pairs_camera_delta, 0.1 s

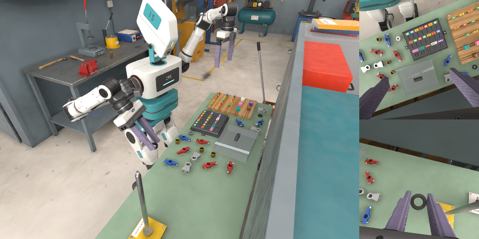R -99 92 813, 55 77 31, -34 55 -76, 33. L 244 -324 1175, 0 82 58, 64 -45 63, 128. Base. Camera 917, 0 -82 -58

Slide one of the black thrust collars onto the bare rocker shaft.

R: position x=-9 y=-3 z=-55 rotation rx=-0.5 ry=+11.0 rz=+7.8 grip=-33 | L: position x=+0 y=+0 z=+0 | base forward=+0 left=+0 turn_left=+0.0
